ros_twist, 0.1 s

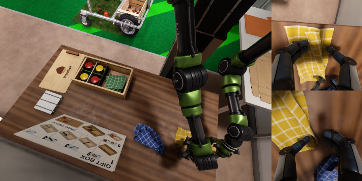R 509 142 24, 12 0 -99, 99 -6 12, 36, tips 0 -26 145, 12 27 146, -12 26 146. L 453 295 18, 2 -1 -100, 100 1 2, 50, tips 0 34 146, 12 -33 146, -12 -33 146. Base. Camera 618 -184 813, -41 -8 -91, -35 94 7

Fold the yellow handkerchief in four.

right_twist: {linear: {x: 0.000, y: 0.000, z: 0.000}, angular: {x: 0.00, y: 0.00, z: 0.00}}
right_gripper: {position: 0.026}
right_thumb: {thumb_x: 0.000, thumb_y: 0.088, thumb_z: -0.023}
right_index: {index_x: 0.000, index_y: -0.070, index_z: -0.011}
right_middle: {middle_x: 0.000, middle_y: -0.070, middle_z: -0.011}
left_twist: {linear: {x: 0.000, y: 0.000, z: 0.000}, angular: {x: 0.00, y: 0.00, z: 0.00}}
left_gripper: {position: 0.050}
left_thumb: {thumb_x: 0.000, thumb_y: 0.000, thumb_z: 0.000}
left_index: {index_x: 0.000, index_y: 0.000, index_z: 0.000}
left_middle: {middle_x: 0.000, middle_y: 0.000, middle_z: 0.000}
cmd_vel: {linear: {x: 0.000, y: 0.000}, angular: {z: 0.00}}
